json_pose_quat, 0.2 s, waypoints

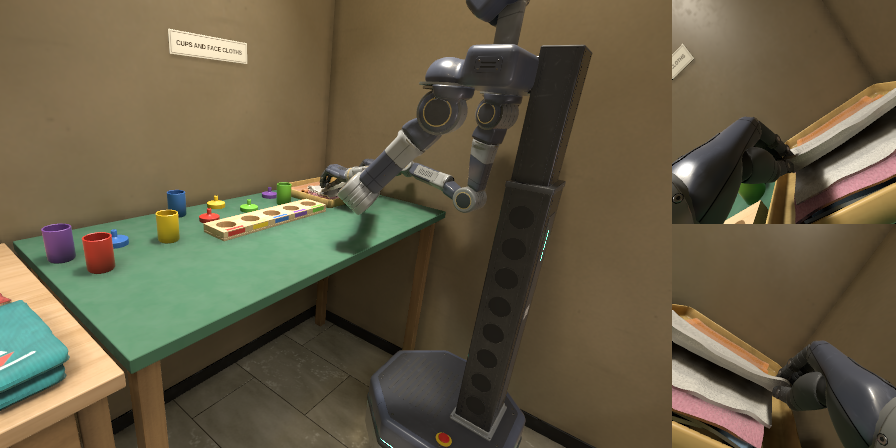R 632 -251 74, 65 5 -76, 76 0 65, 0, tips 17 40 125, 22 55 127, 3 49 126, -12 46 122, -28 49 110. L 620 -26 74, 64 -4 -76, -76 0 -65, 0, tips 15 -42 125, 22 -56 127, 4 -51 127, -12 -47 122, -28 -49 109. Base. Camera -309 1093 417, 58 -74 -33, -77 -63 7
{"right": {"position": [0.632, -0.251, 0.074], "rotation": [0.229, 0.656, 0.671, 0.259], "gripper": 0.000, "thumb": [0.017, 0.040, 0.125], "index": [0.022, 0.055, 0.127], "middle": [0.003, 0.049, 0.126], "ring": [-0.012, 0.046, 0.122], "little": [-0.028, 0.049, 0.110]}, "left": {"position": [0.620, -0.026, 0.074], "rotation": [0.228, -0.659, 0.669, -0.258], "gripper": 0.000, "thumb": [0.015, -0.042, 0.125], "index": [0.022, -0.056, 0.127], "middle": [0.004, -0.051, 0.127], "ring": [-0.012, -0.047, 0.122], "little": [-0.028, -0.049, 0.109]}, "base": [0.000, 0.000, 0.000]}

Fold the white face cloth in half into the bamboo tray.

{"right": {"position": [0.626, -0.251, 0.066], "rotation": [0.237, 0.653, 0.668, 0.267], "thumb": [0.016, 0.055, 0.120], "index": [0.020, 0.044, 0.123], "middle": [0.004, 0.044, 0.124]}, "left": {"position": [0.613, -0.026, 0.067], "rotation": [0.236, -0.656, 0.666, -0.266], "thumb": [0.016, -0.057, 0.120], "index": [0.020, -0.044, 0.123], "middle": [0.005, -0.043, 0.123]}}
